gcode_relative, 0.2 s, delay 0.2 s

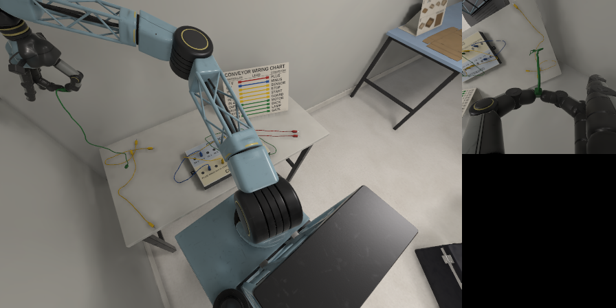R 754 284 530, 1 2 -100, 56 83 2, 6, tips 0 -18 156, 30 102 174, 0 12 160, -30 95 176. Base. Head -37 58. Camera -4 162 972, 42 -32 -85, -60 -80 0

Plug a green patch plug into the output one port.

G91 G1 X-0.1 Y0.2 Z4.3 A0.1 B-0.2 C-0.2 S0.0
M100 (thumb) 0.0 -5.5 3.0
M100 (index) 0.0 -1.3 0.3
M100 (middle) 0.0 8.5 5.0
M100 (ring) 0.0 -1.2 0.5
